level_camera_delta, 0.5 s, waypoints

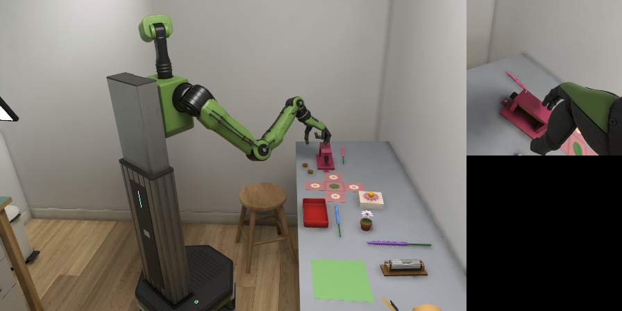R 351 747 1655, 0 100 1, 100 0 -6, 69, tips 15 5 124, 23 89 125, 6 89 125, -10 41 66. Base. Camera 872, -3 43 90, 100 6 0

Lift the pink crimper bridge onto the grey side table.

R546533512510509499501t500500500i500500500m500501500r500500499 B500500500
